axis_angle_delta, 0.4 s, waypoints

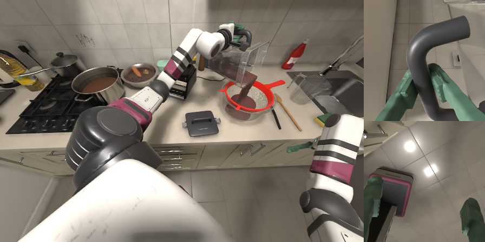R 564 -211 90, 0 0 -100, 0 -100 0, 100. L 709 281 379, 100 -4 -4, -5 -26 -97, 10. Camera 106 51 582, 42 39 -82, 68 -73 0

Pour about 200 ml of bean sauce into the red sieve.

right position: -0.2 -0.1 0.1; rotation: 0.38 -0.92 -0.01 0.2
left position: -0.3 -0.1 0.3; rotation: 1.00 0.01 -0.05 0.2; gripper: 0.1
